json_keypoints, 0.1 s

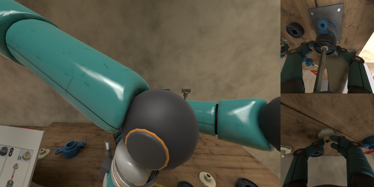R 567 106 29, 27 43 -86, -61 77 19, 15, tips 0 -15 144, 12 16 146, -12 16 145. L 315 70 98, 14 34 -93, -98 19 -7, 56, tips 0 29 148, 12 -40 150, -12 -49 147. Base. Head 3 17. Camera 201 4 374, 96 5 -29, 5 -100 0
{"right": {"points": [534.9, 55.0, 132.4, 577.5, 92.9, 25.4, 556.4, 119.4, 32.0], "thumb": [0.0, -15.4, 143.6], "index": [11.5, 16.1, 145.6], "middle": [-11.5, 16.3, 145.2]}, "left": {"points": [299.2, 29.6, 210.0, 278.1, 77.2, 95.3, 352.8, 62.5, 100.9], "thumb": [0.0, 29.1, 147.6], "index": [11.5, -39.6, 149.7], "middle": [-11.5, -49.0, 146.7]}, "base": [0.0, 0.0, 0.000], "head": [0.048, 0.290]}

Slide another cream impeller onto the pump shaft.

{"right": {"points": [535.1, 54.8, 131.4, 580.7, 88.8, 23.5, 553.6, 122.8, 31.8], "thumb": [0.0, -21.2, 145.0], "index": [11.5, 20.5, 146.7], "middle": [-11.5, 20.1, 147.2]}, "left": {"points": [299.5, 29.8, 207.9, 285.5, 76.0, 93.8, 345.6, 64.1, 98.2], "thumb": [0.0, 21.6, 146.2], "index": [11.5, -27.6, 148.8], "middle": [-11.5, -49.3, 146.7]}, "base": [-0.1, 0.1, 0.000], "head": [0.050, 0.290]}
